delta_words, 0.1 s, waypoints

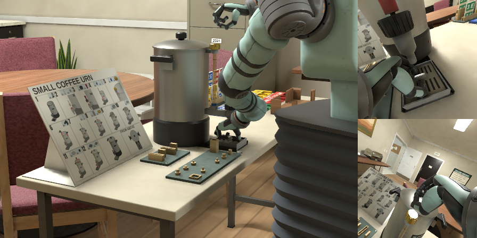R 127 145 1837, -57 79 -23, -81 -49 33, 0, tips 14 33 89, 17 43 91, 6 37 57. L 169 529 1830, 15 88 45, 94 2 -35, 14, tips 15 -20 91, 15 -56 92, 5 -37 60. Base. Camera 548, 0 24 97, 100 0 0

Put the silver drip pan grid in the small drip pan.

R right 0 tipaway 0t501502500i500498499m500500499 L left 1 up 18 near 8 tipaway 0 open 1t499501499i500500500m500500501 B500501499
